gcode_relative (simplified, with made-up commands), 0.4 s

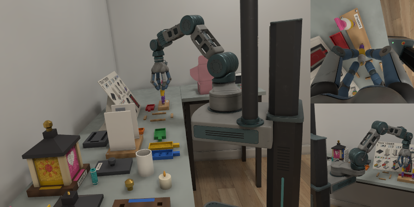R 529 -305 144, 0 0 -100, -74 67 0, 30, tips 0 -24 158, 24 0 157, 0 24 158, -24 0 158. Base. Camera -180 995 431, 49 -83 -25, -87 -48 -11

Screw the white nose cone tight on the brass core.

G91 G1 X1.3 Y-0.8 Z-0.1 A0.0 B0.0 C-10.8 S17.7
M100 (thumb) 0.0 6.5 0.9
M100 (index) -5.0 0.0 -0.1
M100 (middle) 0.0 -5.1 0.0
M100 (ring) 4.5 0.0 0.6
